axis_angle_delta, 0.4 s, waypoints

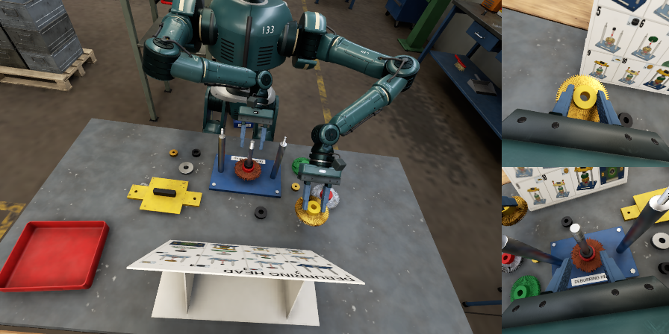R 383 58 129, 65 0 -76, 0 -100 0, 53. L 587 255 118, 72 0 -69, 0 -100 0, 41. Base. Camera 949 25 713, -63 5 -78, -7 99 12

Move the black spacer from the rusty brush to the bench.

right position: 1.0 -0.2 -1.9; rotation: 0.07 -0.99 0.10 5.0
left position: 0.3 0.1 -7.7; rotation: -0.86 -0.43 -0.28 0.2; gripper: 2.9
